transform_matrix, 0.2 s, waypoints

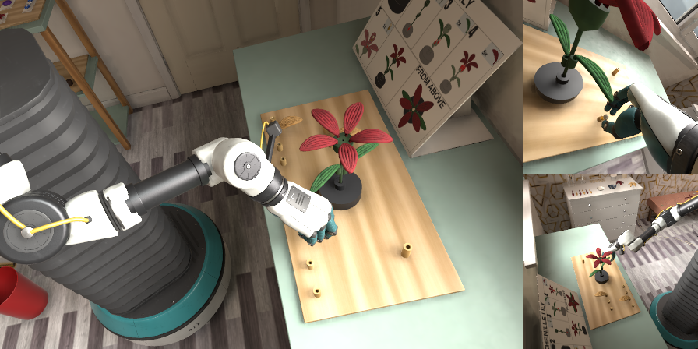R 386 -565 59, 0 0 -100, 56 -83 0, 16, tips 15 31 125, 24 63 125, 6 63 126, -10 40 66, -21 39 59. Base. Camera 201 -842 712, 23 55 -80, 81 -57 -16
matrix: 0.829 0.559 -0.003 0.386 0.559 -0.829 0.002 -0.565 -0.001 -0.004 -1.000 0.059; gripper: 0.016; thumb: 0.015 0.031 0.125; index: 0.024 0.063 0.125; middle: 0.006 0.063 0.126; ring: -0.010 0.040 0.066; little: -0.021 0.039 0.059
base: 0.000 0.000 0.000

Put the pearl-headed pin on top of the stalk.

matrix: 0.829 0.559 -0.001 0.386 0.559 -0.829 0.001 -0.564 -0.001 -0.001 -1.000 0.051
